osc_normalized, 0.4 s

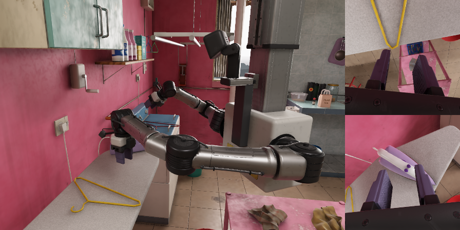R 299 -644 365, 54 -55 -63, -82 -53 -24, 38. L 526 -196 250, -1 0 -100, -77 -64 1, 38. Base. Camera 657 727 683, -34 -91 -26, -94 34 1

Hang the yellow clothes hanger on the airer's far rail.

[0.001, 0.001, -0.212, 0.000, 0.000, 0.000, 0.20, -0.001, 0.000, -0.211, 0.000, 0.000, 0.000, 0.20, 0.000, 0.000, 0.000]
